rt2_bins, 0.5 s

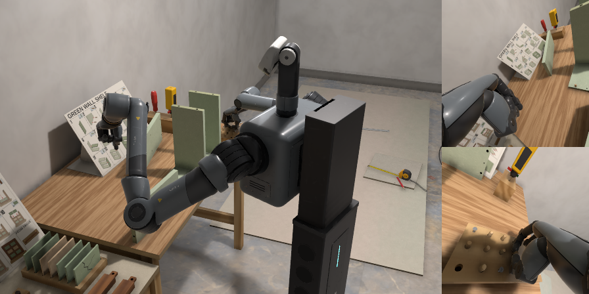R 679 -502 36, 0 -1 -100, 100 -3 0, 0, tips 17 35 107, 24 53 109, 6 45 64, -14 43 57. L 561 265 302, 0 1 -100, -97 25 1, 0, tips 23 -43 81, 23 -47 124, 6 -44 75, -13 -40 67. Base. Camera -660 1115 1092, 57 -66 -48, -76 -65 -1

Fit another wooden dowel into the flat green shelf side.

0 128 128 128 128 128 128 255 128 128 128 128 128 128 128 128 128 128 128 128 128 128 128 128 128 128 255 128 128 128 128 128 128 128 128 128 128 128 128 128 128 128
